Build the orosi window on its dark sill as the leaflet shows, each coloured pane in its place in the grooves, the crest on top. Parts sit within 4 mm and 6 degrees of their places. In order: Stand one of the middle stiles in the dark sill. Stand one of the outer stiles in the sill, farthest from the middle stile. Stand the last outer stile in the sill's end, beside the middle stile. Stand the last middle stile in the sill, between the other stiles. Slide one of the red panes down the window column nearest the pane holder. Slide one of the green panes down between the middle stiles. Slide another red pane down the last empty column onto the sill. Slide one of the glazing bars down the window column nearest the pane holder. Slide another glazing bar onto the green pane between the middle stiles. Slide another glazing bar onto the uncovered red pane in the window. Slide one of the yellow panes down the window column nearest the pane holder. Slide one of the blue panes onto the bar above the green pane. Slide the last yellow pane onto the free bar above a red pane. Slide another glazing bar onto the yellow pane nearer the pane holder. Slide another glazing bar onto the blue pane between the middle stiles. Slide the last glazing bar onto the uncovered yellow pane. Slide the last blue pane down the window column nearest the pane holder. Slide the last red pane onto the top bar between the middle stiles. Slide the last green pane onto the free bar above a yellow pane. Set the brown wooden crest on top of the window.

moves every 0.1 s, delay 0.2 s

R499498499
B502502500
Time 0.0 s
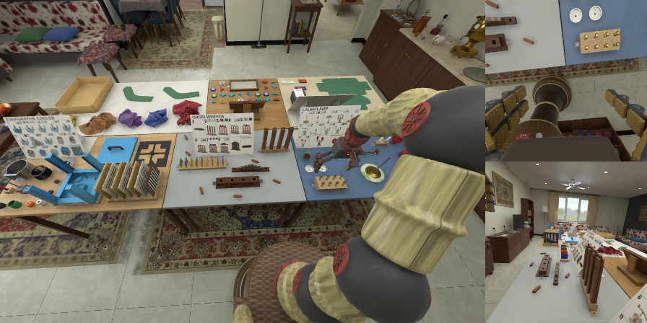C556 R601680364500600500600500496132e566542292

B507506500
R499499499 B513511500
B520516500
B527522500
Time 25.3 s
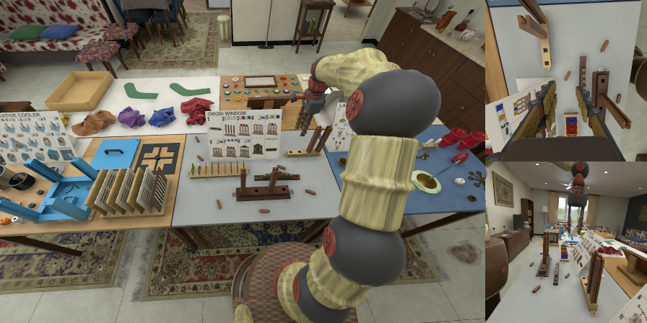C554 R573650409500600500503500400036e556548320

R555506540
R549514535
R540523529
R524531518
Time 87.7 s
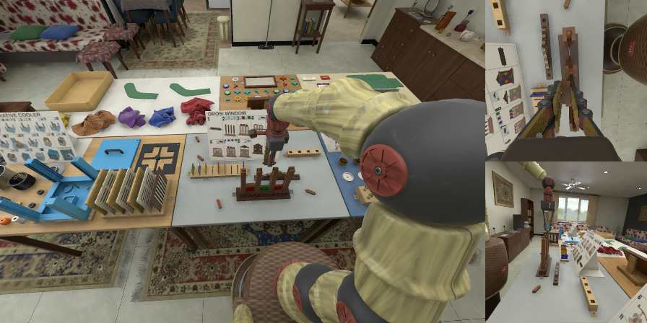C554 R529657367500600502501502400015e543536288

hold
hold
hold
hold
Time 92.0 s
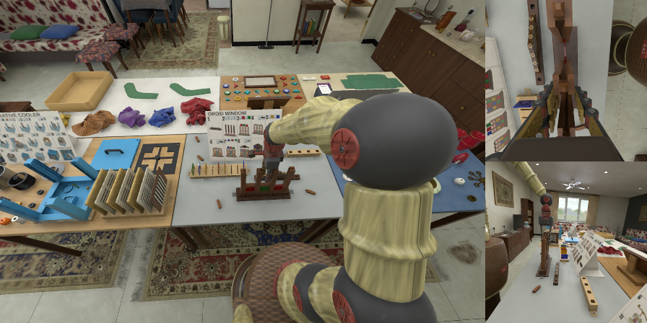C554 R528679365499600501503501400028e541542299

R503457500
R509463496499501500500
R525477485499504500500
R541492475499507500500
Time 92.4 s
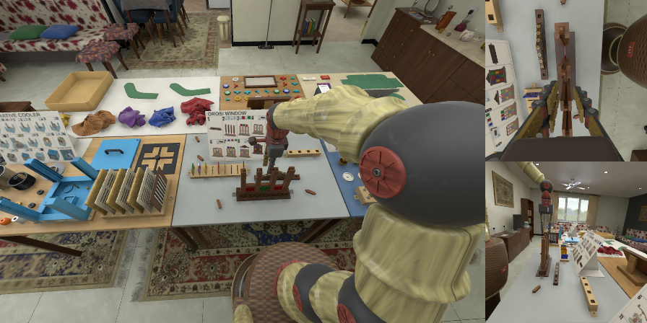C554 R529660364499600501503501400028e543537288

R552510471499509500500
R554523475499510500500
R553536483499510499500
R551541492499510499500
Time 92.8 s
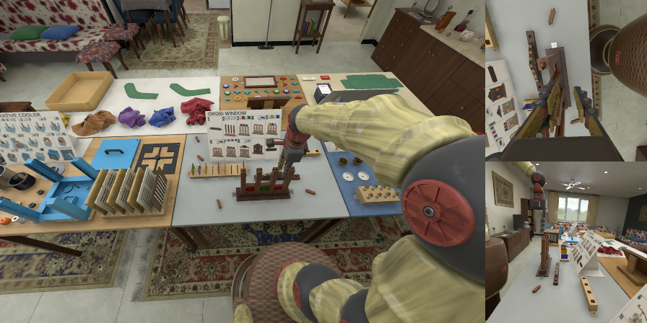C554 R545658354499600501493501400028e546534277

R549546502499511498500
R547548512499511498500
R545549519500510498500
R543550523500510499500
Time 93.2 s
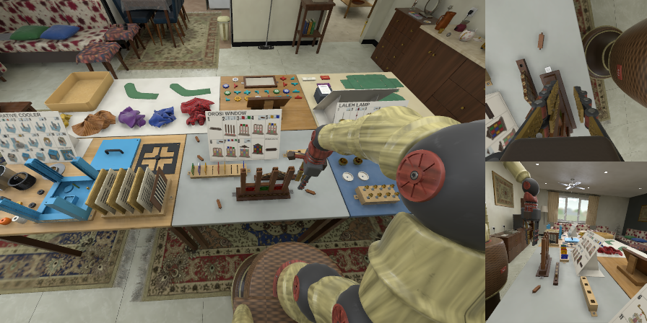C554 R565675351499600500478500402028e550537283

R542550525501510499500
R540551526501510498500
R537550524501509498500
R531548521501508499500
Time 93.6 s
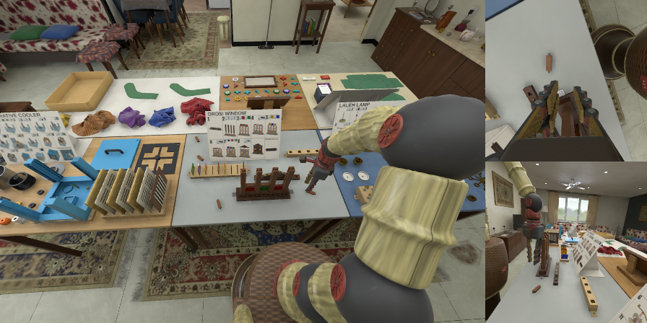C554 R582694358499600499465499406028e560546303

R522539514501505499500
R512528508
R505514504
hold
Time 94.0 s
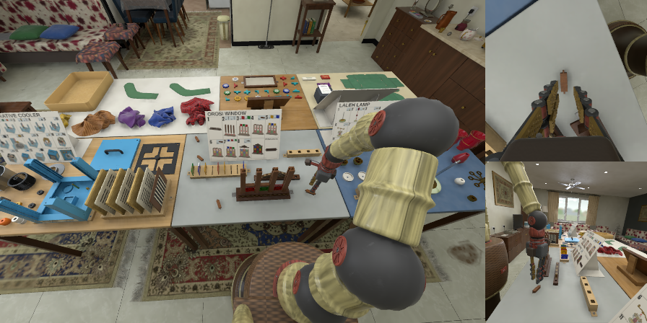C554 R592711364499600499456499410028e570559318

hold
R501502502
hold
hold
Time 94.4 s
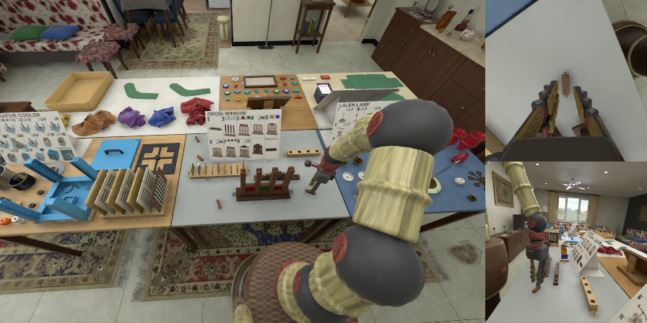C554 R593713365500600500456500410028e571561320

R502502502
R502503502
hold
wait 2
R501511501
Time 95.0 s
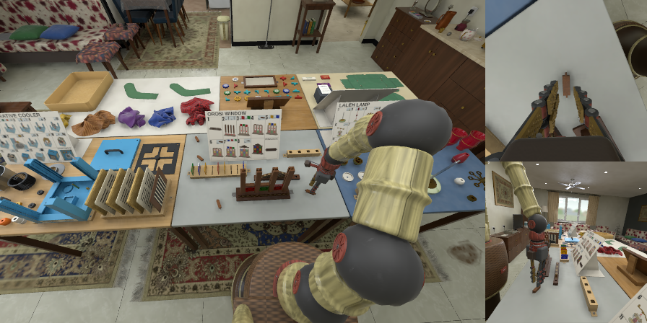C554 R593714365500600500456500410028e571561320

R501520501500501500500
R501525501
R502522503
R501515502
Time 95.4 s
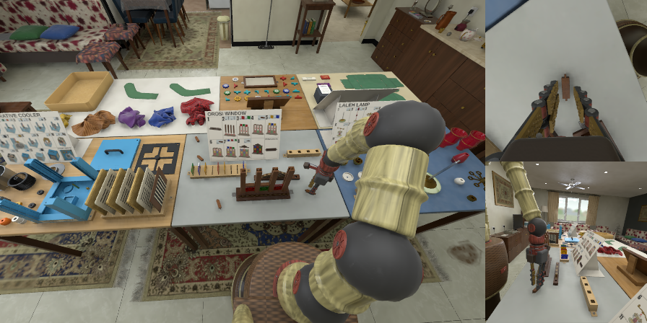C554 R593719365500600500456500410028e572563322

hold
hold
hold
hold
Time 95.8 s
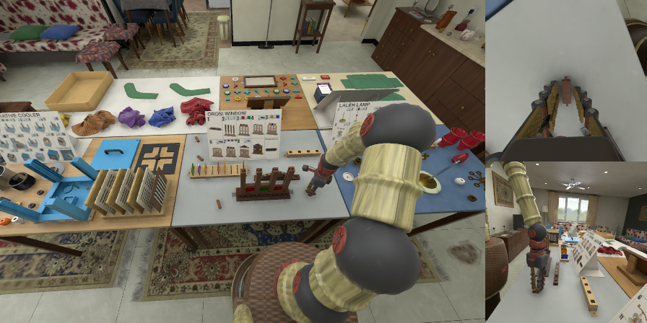C554 R593723365501600500456500410028e573567325

R502502502500500500472
hold
hold
hold
hold
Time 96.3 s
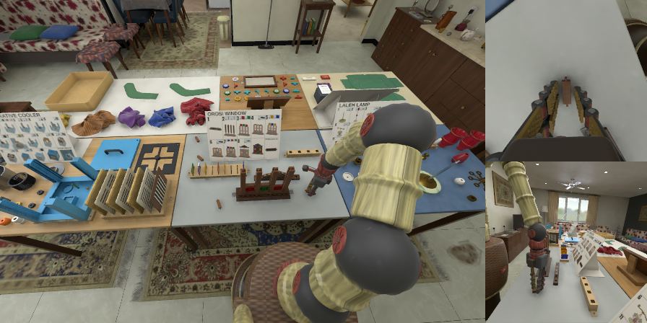C554 R593723365501600500456500410027e573567325

hold
hold
hold
hold
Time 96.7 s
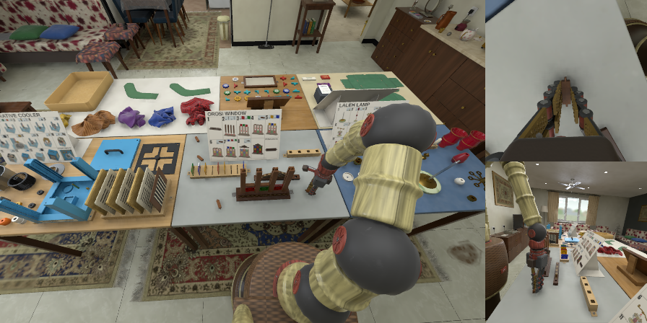C554 R593723365501600500456500410015e573567325

hold
R501497502
R500489501
R498476501500498501500
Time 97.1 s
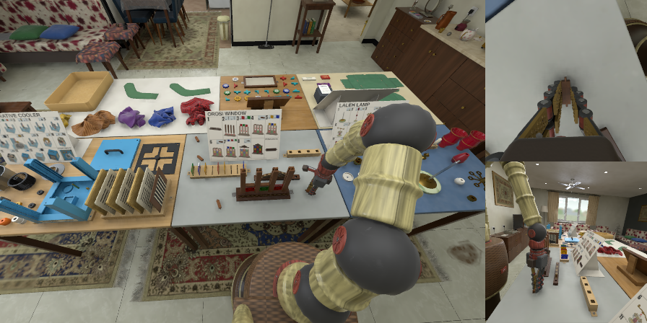C554 R593723365501600500456500410015e573567325

R493461498500496501500
R488450497499494500500
R483444495499492500500
R479444494499490501500
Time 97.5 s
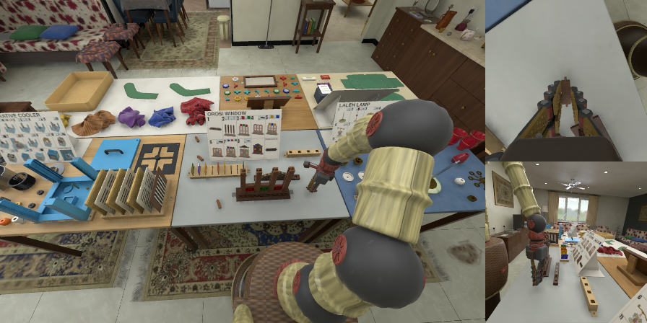C554 R591711364500600501459501409015e570561319

R477444493499490501500
R476444493499489501500
R475444493498489501500
R473445495498489501500
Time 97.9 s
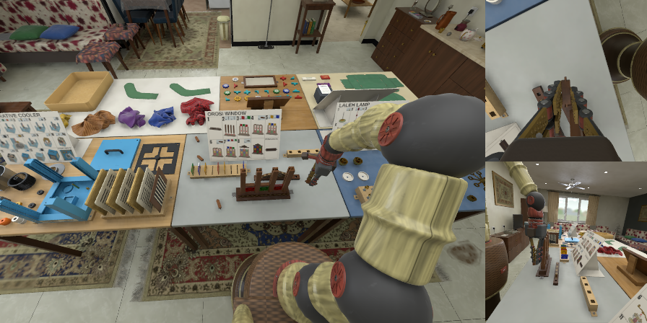C554 R582688361501600502471502404015e561547304

R471446497499489501500
R466451500499489501500
R458459505499489501500
R452473512498489500500
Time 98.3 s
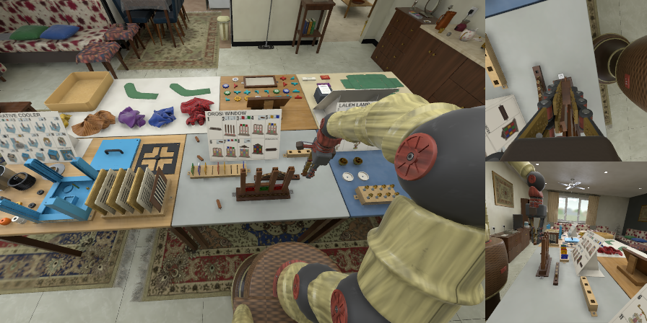C554 R570665359501600502486502401015e553538287

R450488518498490501500
R458502517499492501500
R474511512
R489512506500498502500
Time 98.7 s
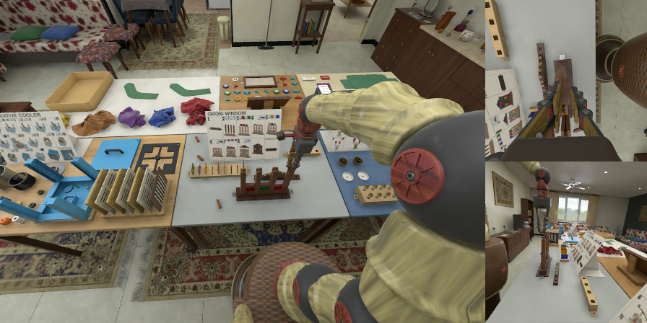C554 R551655364502600500500500400015e548535283

hold
hold
R500501502
hold
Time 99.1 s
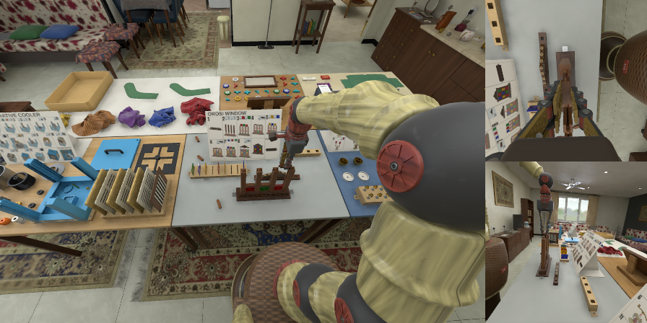C554 R546659365500600500503500400015e547536287

hold
hold
R501500501
R501499501
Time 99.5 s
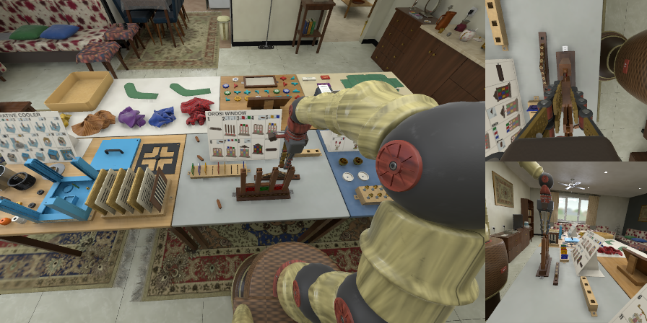C554 R546659365500600500503500400015e547536287

hold
hold
hold
R501506503
R502512503
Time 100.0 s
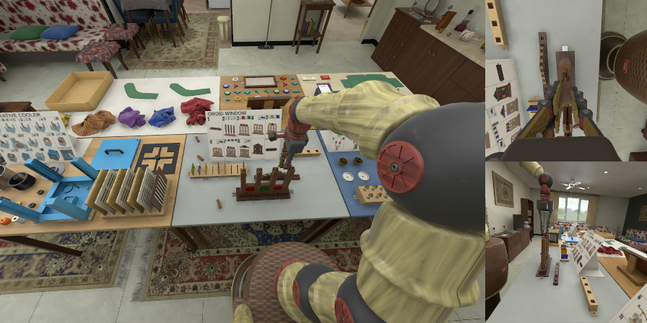C554 R546658365500600500503500400015e547536287

R502517502
R501519502
R501528502
R501538502
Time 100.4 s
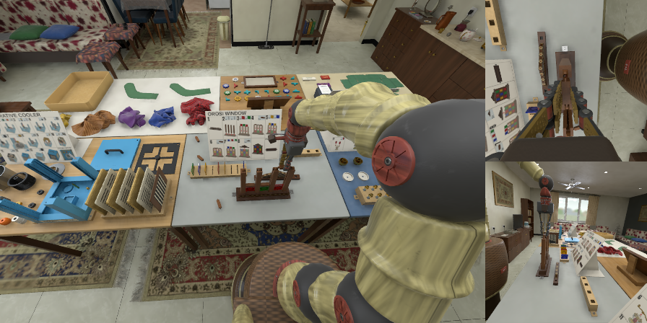C554 R546662366500600500503500400015e547537289

R501545501
R501547502
R501548501501500500500
R501546502
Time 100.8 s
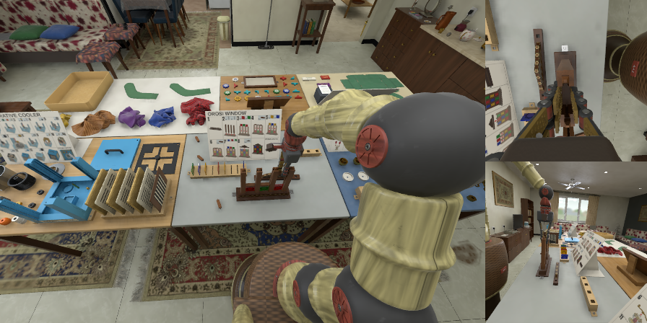C554 R546676366500600499503499400015e547541297

R501537502
R501526502
R501513502
R501505501
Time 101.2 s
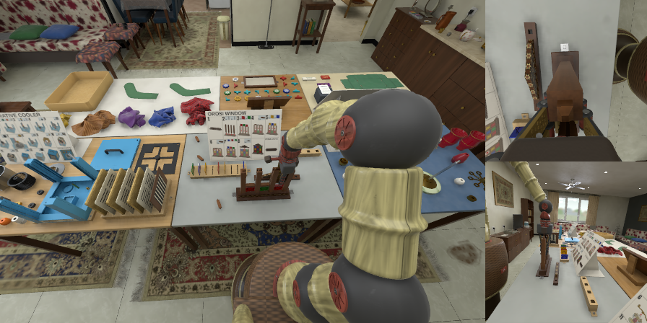C554 R546694365500600500503500400015e547548308

hold
hold
hold
hold
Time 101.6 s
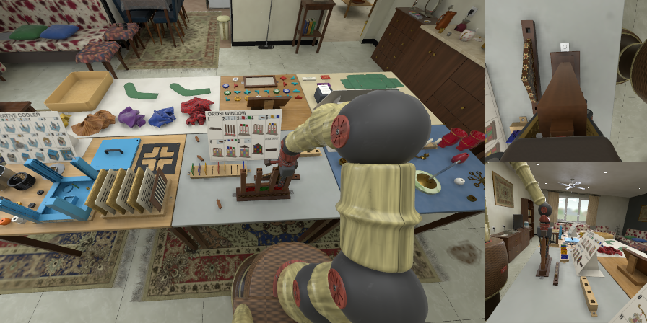C554 R546697365500600501503501400015e547549309

R501501502500500500513
R501501502
hold
hold
hold
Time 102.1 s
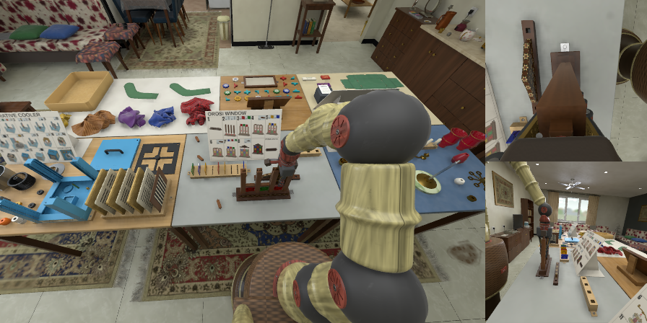C554 R546697365500600501503501400018e547549310

hold
R501497502
R501489502
R501476502
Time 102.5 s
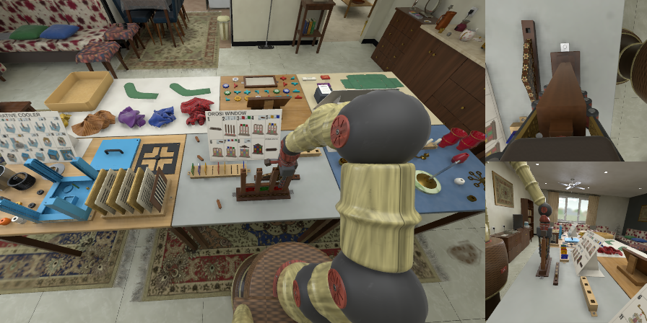C554 R546697365500600501503501400028e547549310

R501464502
R501456502
R501454502
R500453502
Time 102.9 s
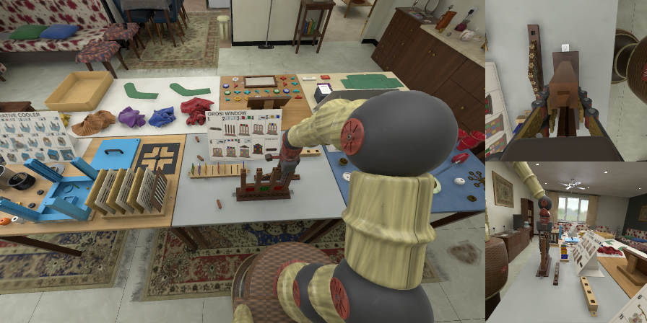C554 R546686365500600501503501400028e547545303

R500453502
R499455503499499500500
R497460505499498500500
R486470511499491500500
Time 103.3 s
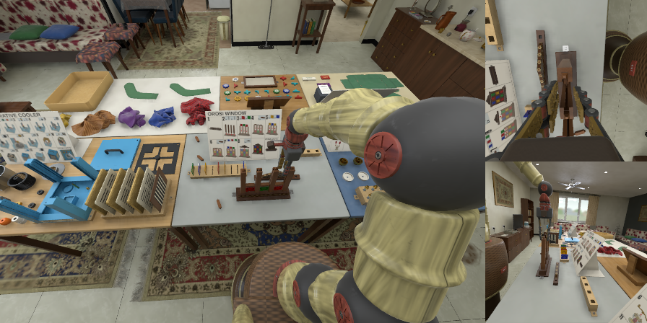C554 R546667365500600501503501400028e547538292

R469482519499482500500
R455498526499473500500
R447512530499468500500
R446525529499466501500
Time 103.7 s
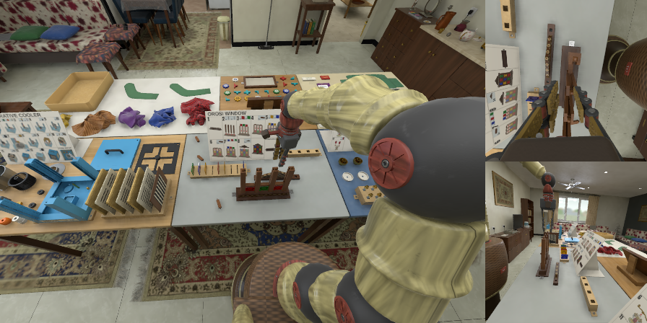C554 R537656371501600501520501402028e545536289

R447531527500466501500
R449535525500466501500
R449536525501466501500
R450538525500466502500
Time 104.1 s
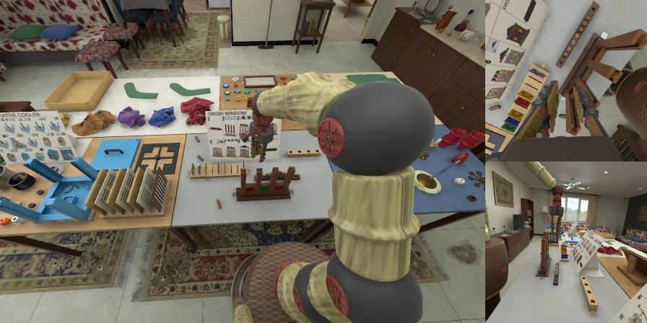C554 R516665381501600500562499421028e538542303

R450539526501466502500
R451541525501467501500
R451541524501468501500
R455542522500470501500
